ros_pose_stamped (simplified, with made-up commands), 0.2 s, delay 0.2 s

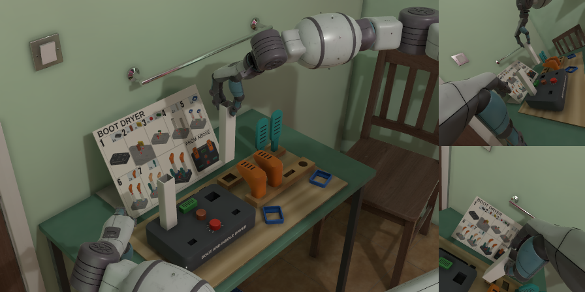R 831 -257 348, 5 -2 -100, 94 -34 5, 26, tips 22 34 153, 30 81 154, 6 80 155. L 868 247 214, 18 -38 -91, -38 82 -42, 119, tips 22 14 152, 30 -130 154, 6 -130 154. Base. Camera 271 1013 1183, 34 -74 -58, -91 -42 0
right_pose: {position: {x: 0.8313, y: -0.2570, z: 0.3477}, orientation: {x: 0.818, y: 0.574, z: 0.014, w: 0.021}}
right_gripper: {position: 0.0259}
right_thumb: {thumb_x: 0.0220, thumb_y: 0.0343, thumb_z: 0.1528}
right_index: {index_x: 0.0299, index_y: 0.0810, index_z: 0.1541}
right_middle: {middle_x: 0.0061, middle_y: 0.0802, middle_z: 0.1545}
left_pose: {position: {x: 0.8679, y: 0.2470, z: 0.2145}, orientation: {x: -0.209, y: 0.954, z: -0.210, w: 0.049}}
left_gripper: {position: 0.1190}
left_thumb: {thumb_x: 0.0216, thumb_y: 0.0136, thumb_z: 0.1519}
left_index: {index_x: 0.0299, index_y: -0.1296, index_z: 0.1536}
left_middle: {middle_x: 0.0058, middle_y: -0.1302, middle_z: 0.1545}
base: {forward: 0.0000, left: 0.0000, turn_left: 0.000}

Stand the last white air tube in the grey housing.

right_pose: {position: {x: 0.8351, y: -0.1712, z: 0.3201}, orientation: {x: 0.818, y: 0.575, z: 0.012, w: 0.021}}
right_gripper: {position: 0.0109}
right_thumb: {thumb_x: 0.0241, thumb_y: 0.0586, thumb_z: 0.1452}
right_index: {index_x: 0.0291, index_y: 0.0659, index_z: 0.1494}
right_middle: {middle_x: 0.0057, middle_y: 0.0707, middle_z: 0.1510}
left_pose: {position: {x: 0.8669, y: 0.2468, z: 0.2126}, orientation: {x: -0.210, y: 0.954, z: -0.210, w: 0.048}}
base: {forward: -0.0001, left: -0.0001, turn_left: 0.000}
